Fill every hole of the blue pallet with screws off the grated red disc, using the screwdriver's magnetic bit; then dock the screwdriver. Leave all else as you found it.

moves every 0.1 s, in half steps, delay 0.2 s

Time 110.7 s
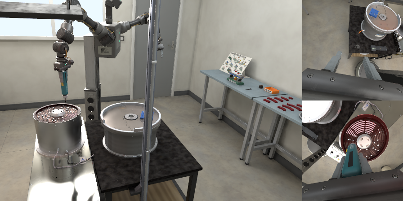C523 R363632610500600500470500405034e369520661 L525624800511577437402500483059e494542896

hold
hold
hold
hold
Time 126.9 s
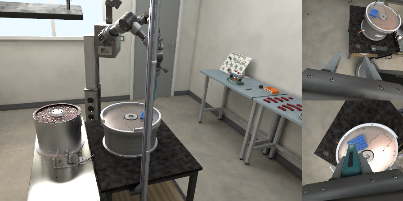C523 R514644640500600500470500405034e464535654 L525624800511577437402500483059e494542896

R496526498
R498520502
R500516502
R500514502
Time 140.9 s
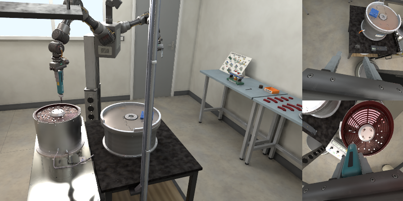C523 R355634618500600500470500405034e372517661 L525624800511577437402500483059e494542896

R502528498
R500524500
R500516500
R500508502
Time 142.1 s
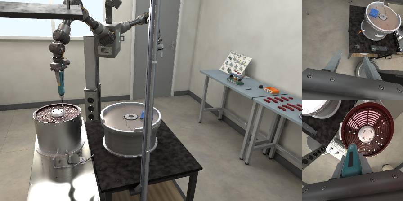C523 R358633617500600500470500405034e374516661 L524623799511577437402500483059e494542895

R608498490
R606500490
R604500492
R604498492
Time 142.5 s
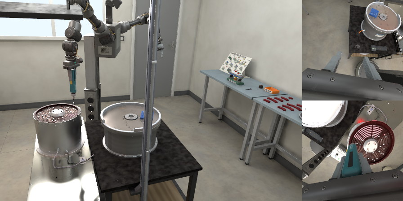C523 R380630615500600500470500405034e385511660 L525624800511577437402500483059e494542896

R606496494
R606496494
R608498496
R610500500e556504486
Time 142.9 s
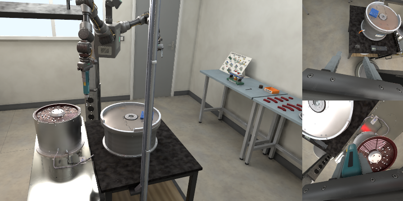C523 R403630614500600500470500405034e395511656 L525624800511577437402500483059e494542895

R608498506
R604498512
R605496518
R603496523
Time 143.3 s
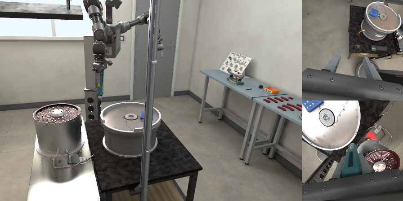C523 R427630614500600500470500405034e407512653 L525624799511577437402500483059e494542896

R603498527e558506496
R603498529e562506498
R601498531e560510500
R601500533e562512500
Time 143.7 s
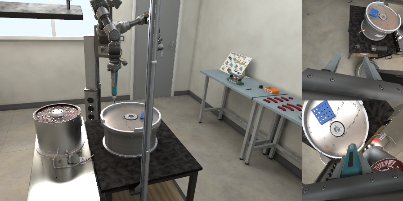C523 R449630619500600500470500405034e418513652 L525624800511577437402500483059e494542895

R601506533e568518500
R599512533e570522500
R597520533e574528501
R597528531e578532505
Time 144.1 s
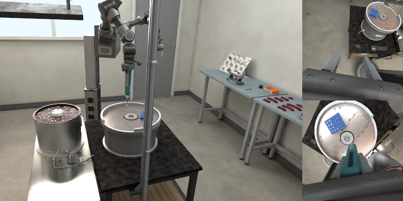C523 R472631625500600500470500405034e433516652 L525624800511577437402500483059e494542895

R595532529
R591534529
R569534522
R543532515
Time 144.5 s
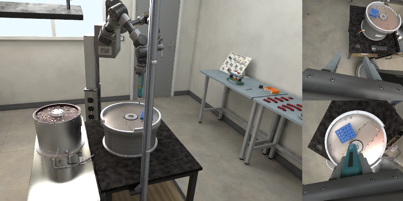C523 R493637632500600500470500405034e450523653 L525624800511577437402500483059e494542895

R520520507
hold
hold
hold
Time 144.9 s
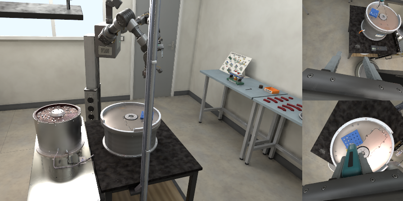C523 R504644636500600500470500405034e460530654 L525624800511577437402500483059e494542895

hold
hold
R498514500
R496528500
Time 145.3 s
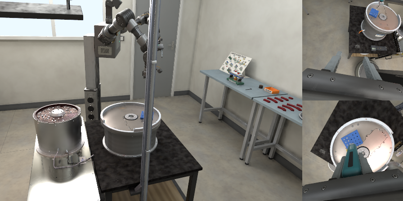C523 R504644636500600500470500405034e460530654 L525624800511577437402500483059e494542896

R496532500
R498526500
R500520502
R500516502
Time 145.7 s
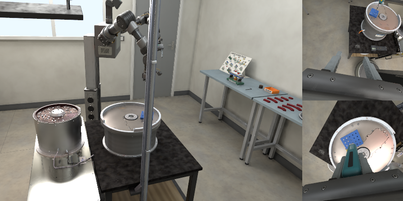C523 R504649636500600500470500405034e461533653 L525624800511577437402500483059e493542896

R500514502
R500510500
R498504496
R500500492
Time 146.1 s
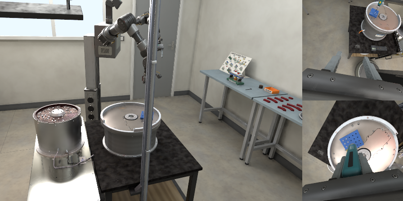C523 R504654636500600500470500405034e462536652 L525624800511577437402500483059e494542896

R500498488
R502496488
R502490488
R498482490e500488506
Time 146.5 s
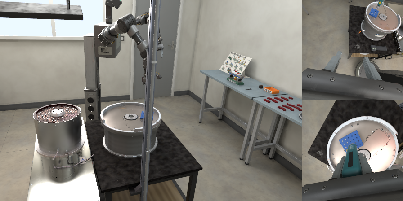C523 R504655634500600500470500405034e462538652 L525624800511577437402500483059e494542896

R490466492
R478452491
R453442484
R431438472
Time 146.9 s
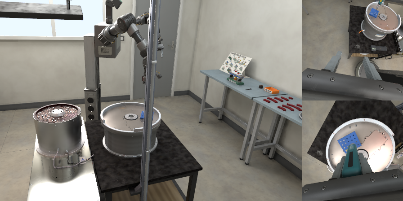C523 R503651632500600500470500405034e461535652 L525624799511577437402500483059e494542896

R417444465
R411454461500500502500e430460496
R407462461e434466498
R407466459e432470498
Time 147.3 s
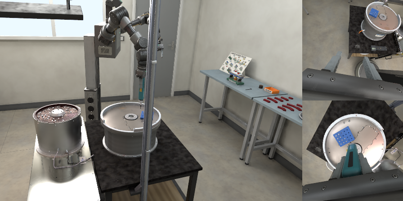C523 R490639626501600500470500405034e447526650 L525624800511577437401500483059e494542896

R407476461e436478498
R403482459e440482498
R401490459e444488498
R400494455e448494496
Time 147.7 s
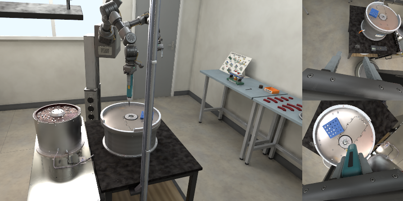C523 R470632617500600500470500405034e432519649 L525624800511577437402500483059e493542896

R402498457e452498496
R402498457e456500497
R403498459e458502497
R401496459e460504497
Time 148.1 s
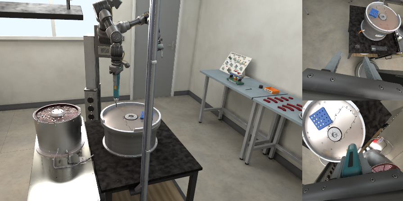C523 R449631607500600500470500405034e420518648 L525623800511577437402500483059e494542896

R401496459e462508495
R400498457e462512493
R402498457e464514491
R403498459e466518491
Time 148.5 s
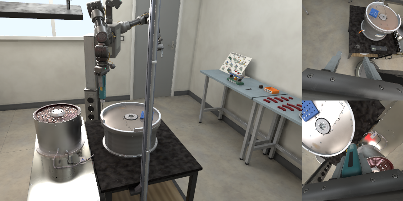C523 R428631598500600500470500405034e411519647 L525624800511577437402500483059e493542896

R403498459e466522489
R403496459e468526489
R400496457
R400498457
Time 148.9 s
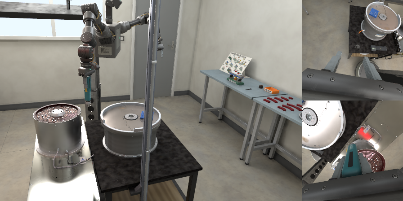C523 R406631589500600501470501405034e403523645 L525624800511577437402500483059e494542896

R402496457
R403498459
R405498459
R407500461
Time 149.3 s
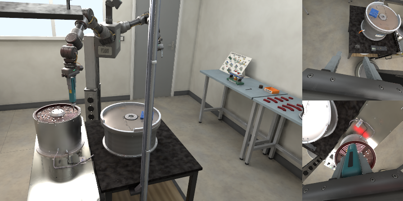C523 R385631579500600501470501405034e395532642 L525624800511577437402500483059e493542896

R425508469
R447514478
R474510489
hold
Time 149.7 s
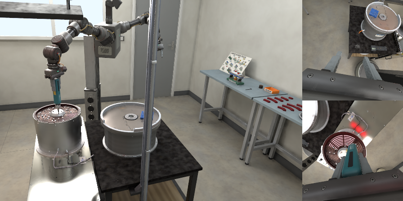C523 R366632570500600501470501405034e386545638 L525624800511577437401500483059e493542896

hold
hold
hold
hold
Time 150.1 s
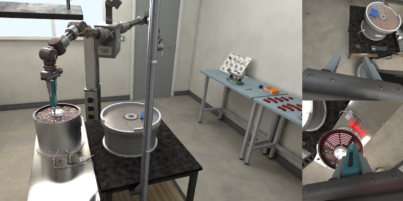C523 R362634569500600500470500405034e385549637 L525624799511577437402500483059e493542896

R500514500
R500528500
R502530500
R500524502
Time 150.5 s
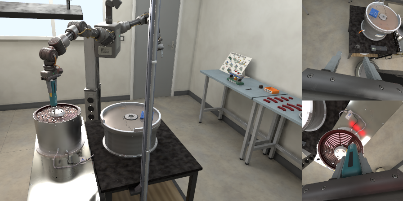C523 R362635569500600500470500405034e385550637 L525624800511577437402500483059e493542896

R500516502
R500510502
R500498502
R500486502
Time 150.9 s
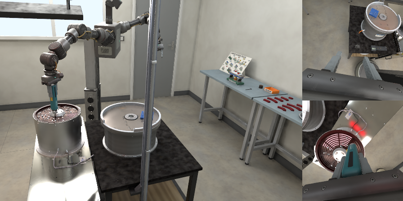C523 R363641569500600500470500405034e384554636 L525624799511577437402500483059e493542896

R500468502
R504452504
R531448517
R563454530
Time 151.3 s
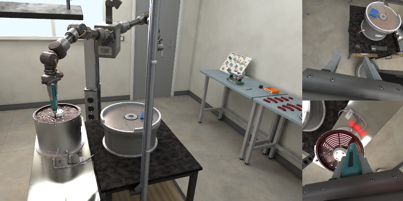C523 R363638569500600500470500405034e385552637 L525624799511577437402500483059e493542896

R585470539
R596486545e543434515
R600496545e545442516
R598500543e541452517
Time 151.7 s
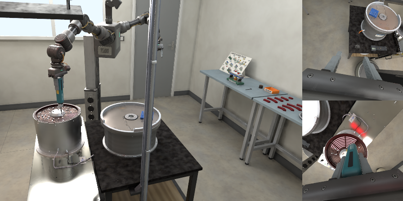C523 R374630574499600500470499405034e390537640 L524624800511577437402500483059e493542895

R596500543e537460515
R594496543e535464515
R596496545e535468515
R598496547e536472513
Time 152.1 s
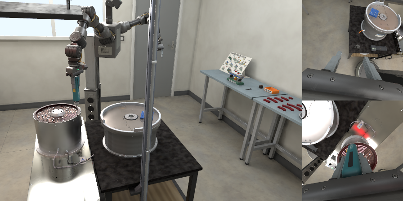C523 R395630583499600500470499405034e399526644 L525624799511577437402500483059e494542895

R596496545e534478511
R596498543e534482511
R598498543e536484509
R596498543e538486507
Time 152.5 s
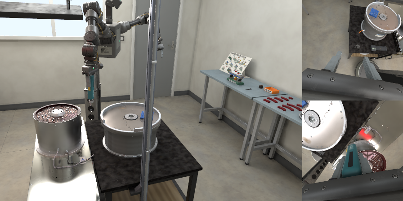C523 R416630593499600500470499405034e407520647 L525624800511577437402500483059e494542895

R596498545e538490507
R596498545e538494507
R596496545e542496507
R598496545e544498505
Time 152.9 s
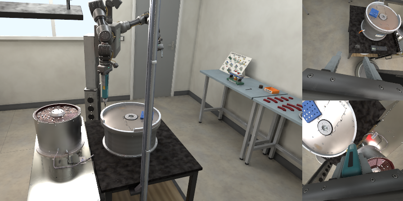C523 R437630603499600500470500405034e416517649 L525624800511577437402500483059e494542895

R598496545e548500504
R596498543e550502506
R596500543e554506506
R598500543e558508508
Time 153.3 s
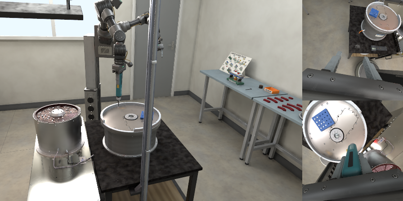C523 R458630612499600500470500405034e426516650 L525624800511577437402500483059e494542896

R596506543e560512508
R594514543e564518510
R594520543e568524510
R592526543e570528512
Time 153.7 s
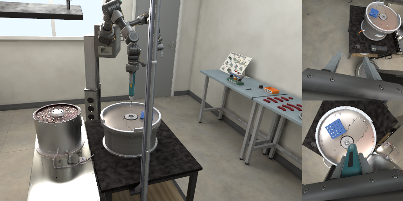C523 R479631622499600500470500405034e439518652 L525624800511577437402500483059e494542895

R589532541e573532514
R583536537e564540510
R565534530e546542500
R541532521
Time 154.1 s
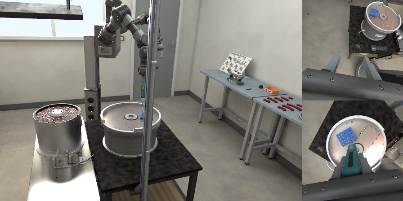C523 R499637631499600500470500405034e455525655 L525624800511577437402500483059e494542895

R518518509
hold
hold
hold
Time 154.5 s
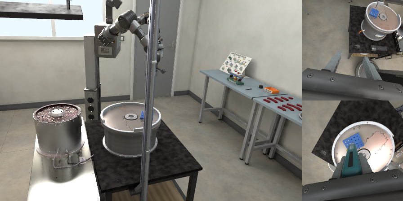C523 R509644636499600500470500405034e463532655 L525624800511577437402500483059e493542896

hold
hold
R498514500
R496530502
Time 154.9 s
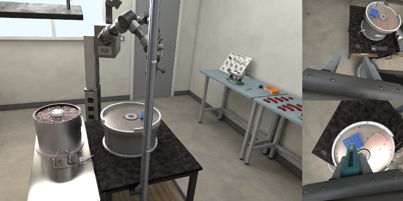C523 R509644636500600500470500405034e463532655 L525624800511577437402500483059e494542896

R496532502
R498526500
R500522500
R500516502
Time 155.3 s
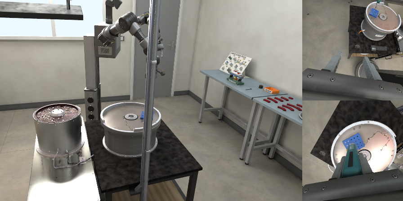C523 R509649636500600500470500405034e464535654 L525624800511577437402500483059e493542896

R498512502
R498510500
R500506496
R500500492
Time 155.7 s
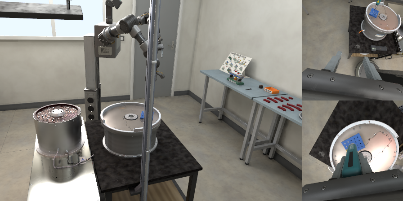C523 R509654636500600500470500405034e465539653 L525624800511577437402500483059e493542896

R502498488
R502496486
R500490490
R498480490
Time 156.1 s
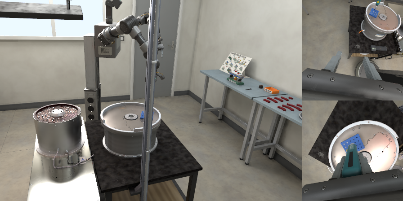C523 R509655634500600500470500405034e466540653 L525624800511577437402500483059e494542896

R490464492
R476450491
R449440484e448450494
R425438477e432446490
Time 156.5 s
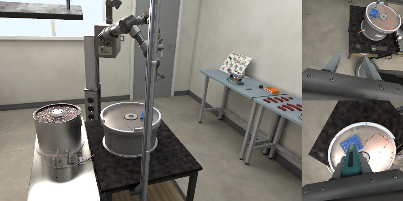C523 R508651632500600500470500405034e464538653 L525624800511577437402500483059e494542896

R411444471e420450489
R405452467e418458489
R401460465e418464491
R401470465e422470495
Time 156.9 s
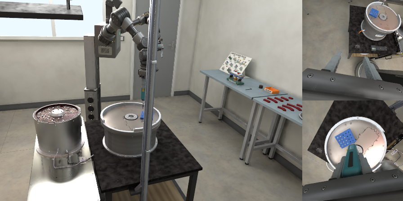C523 R494639627500600500470500405034e449527650 L525624800511577437401500483059e494542896

R399478463e426476497
R397484463e432480498
R395490464e436484500
R395496464e440490500
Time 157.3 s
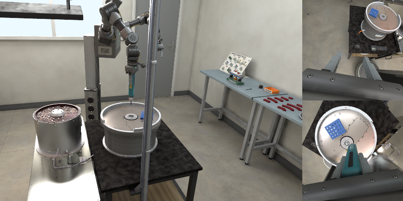C523 R473632619500600500470500405034e432521648 L525624800511577437402500483059e494542896

R395498464e444492502
R397498463e448494502
R397496463e452496504
R397496463e456498503
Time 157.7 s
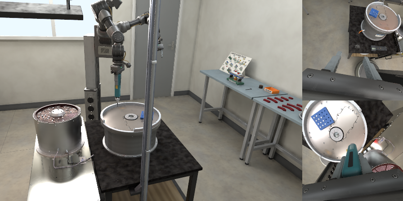C523 R450631610500600500470500405034e418518648 L525624800511577437401500483059e494542896

R397496465e458500501
R397498465e460504499
R395498464e462508499
R395498464e462512497
